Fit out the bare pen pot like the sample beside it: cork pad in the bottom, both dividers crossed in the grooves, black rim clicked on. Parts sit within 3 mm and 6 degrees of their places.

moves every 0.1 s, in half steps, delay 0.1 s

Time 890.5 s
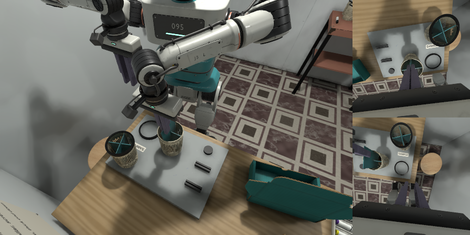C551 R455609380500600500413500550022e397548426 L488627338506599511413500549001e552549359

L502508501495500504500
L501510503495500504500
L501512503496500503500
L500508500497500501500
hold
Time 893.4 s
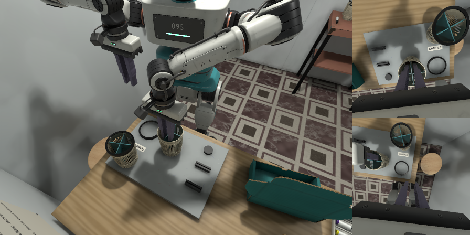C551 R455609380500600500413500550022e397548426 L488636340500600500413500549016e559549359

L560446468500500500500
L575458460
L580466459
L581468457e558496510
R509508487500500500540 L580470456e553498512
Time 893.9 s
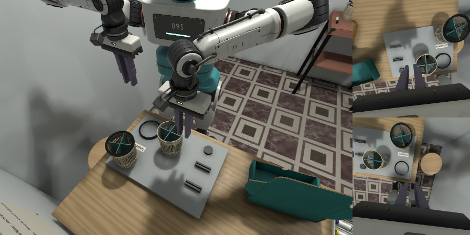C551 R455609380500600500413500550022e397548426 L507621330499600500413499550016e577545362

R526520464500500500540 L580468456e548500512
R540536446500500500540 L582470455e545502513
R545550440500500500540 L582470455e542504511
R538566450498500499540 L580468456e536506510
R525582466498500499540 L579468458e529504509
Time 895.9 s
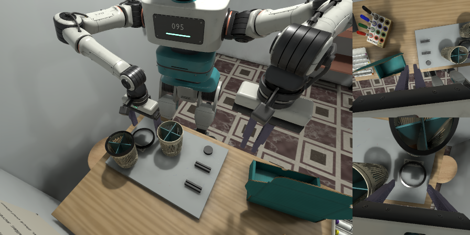C551 R464657361500600500413500550112e407570406 L544606310500600500413500550016e593547366

R486500475e506496497
hold
hold
hold
R500518500
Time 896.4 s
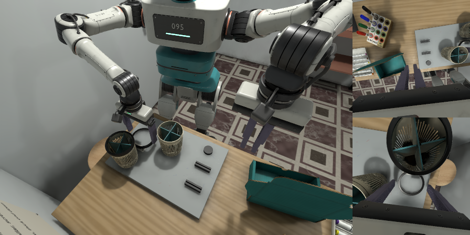C551 R460657355500600500413500550112e408571406 L544606310500600500413500550016e593546366

R500534500500500500468
R500528500
hold
hold
hold
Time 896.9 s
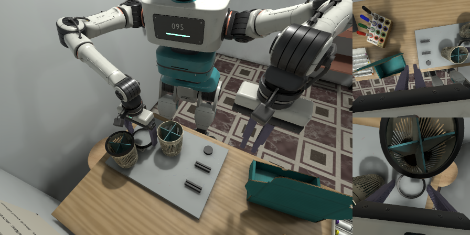C551 R460662355500600500413500550100e408573405 L544606310500600500413500550016e593547366

hold
R500494500
R500464500
R500430500
R500406500
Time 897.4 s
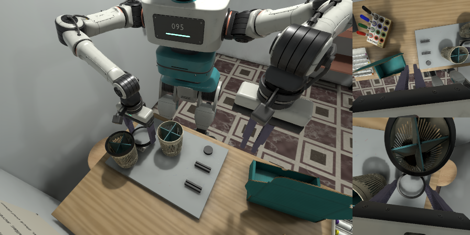C551 R460657355500600500413500550097e408572406 L544606310500600500413500550016e593547366

R500398500
R505394498
R517400493
R548428482e550462481
R579462469 L500500500
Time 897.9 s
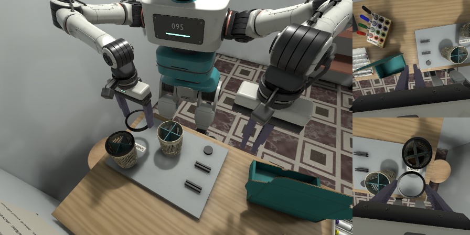C551 R465628353501600500413501550097e413558407 L544606310500600500413500550016e593546366

R596486463
R599498462
R587502467
R569504473
R538502484
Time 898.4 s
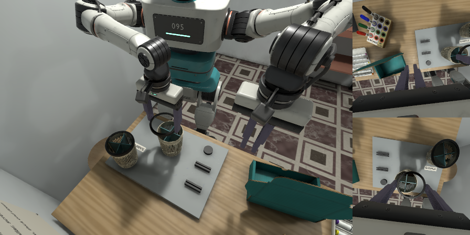C551 R487626344500600501413499550097e433558398 L544606310500600500413500550016e593546366

R513500493
R501500498
hold
R500504500
R500522500
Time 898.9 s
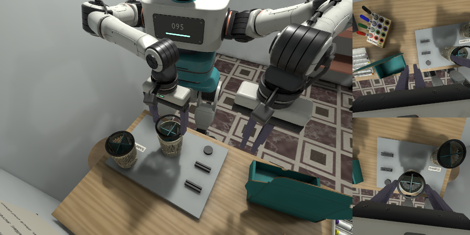C551 R491627343500600500413500550097e438559397 L544606310500600500413500550016e593546366

R499540502
R497540501
R498526499
R500512500
R500504500
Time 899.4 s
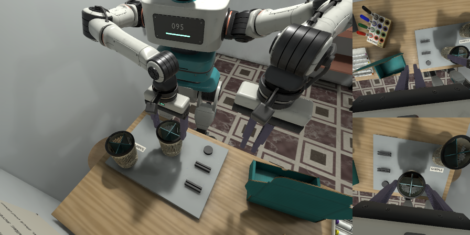C551 R490634343500600500413500550097e437563396 L544606310500600500413500550016e593546366

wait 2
R500512500
R500518500
R500526500
R500532500
hold
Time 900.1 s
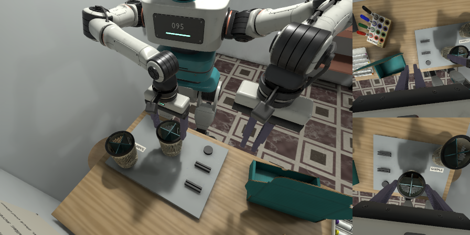C551 R491634343500600500413501550097e437563396 L544606310500600500413500550016e593546366

R500532500
hold
hold
R500522500
R500512500
R500504500
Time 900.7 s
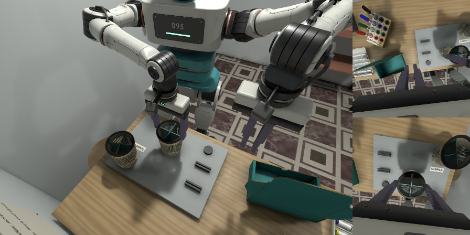C551 R491634343500600500413500550097e437563396 L544606310500600500413500550016e593546366

R500494500
hold
R500494500
hold
hold
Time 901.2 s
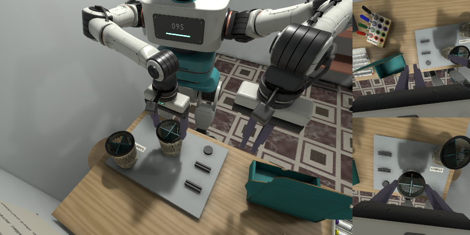C551 R491633343500600500413500550097e437563396 L544606310500600500413500550016e593546366

R500502500
R500504500
R500510500
R500516500
R500518500
R500526500
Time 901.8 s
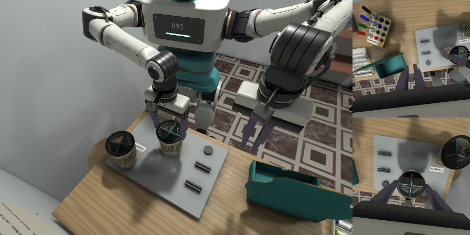C551 R491634343500600500413500550097e437563396 L544606310500600500413500550016e593546366

R500534500
R500540500e501508498
R500542500e501510498
R500540500e497516496
hold
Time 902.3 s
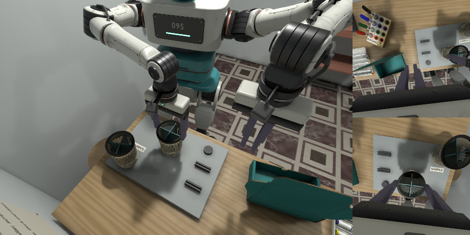C551 R491635343500600500413500550097e438563396 L544606310500600500413500549016e593547366

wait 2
R500538500
R500528500
R500516500
R500504500
R500492500
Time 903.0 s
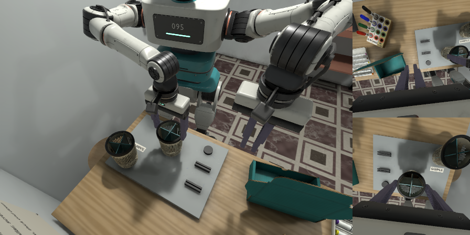C551 R491635343500600500413500550097e437563396 L544606310500600500413500550016e593547366

R500490500
hold
hold
R500500500
hold
R500506500
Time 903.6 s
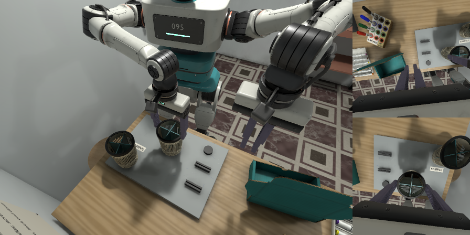C551 R491633343500600500413500550097e437562396 L544606310500600500413500550016e593546366

R500512500499500502517
hold
hold
hold
hold
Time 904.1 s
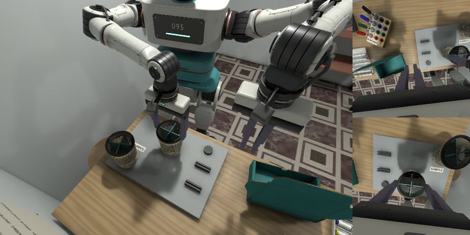C551 R491635343500600500413500550103e437562396 L544606310500600500413500550016e593546366

hold
R500496500
R500474500
R500446500
R500426500
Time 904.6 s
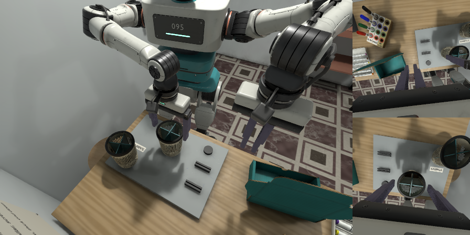C551 R491633343500600500413500550114e438561396 L544606310500600500413500550016e593547366

R500420500
R500430500
R500446500
R500470500
hold
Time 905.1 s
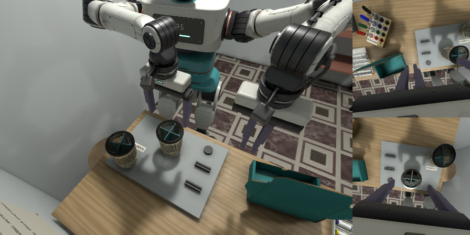C551 R491614343500600500413500550114e440554398 L544606310500600500413500550016e593547366

hold
hold
hold
hold
hold
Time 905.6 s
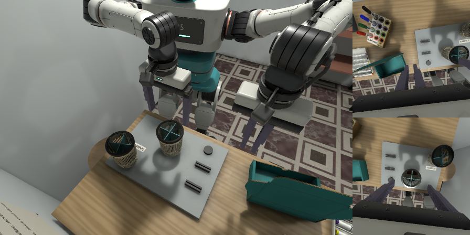C551 R491612343500600500413500550114e441553398 L544606310500600500413500550016e593547366

hold
hold
hold
hold
hold
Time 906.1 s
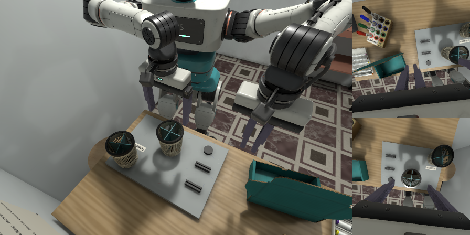C551 R491613343500600500413500550114e441553398 L544606310500600500413500550016e593547366

done
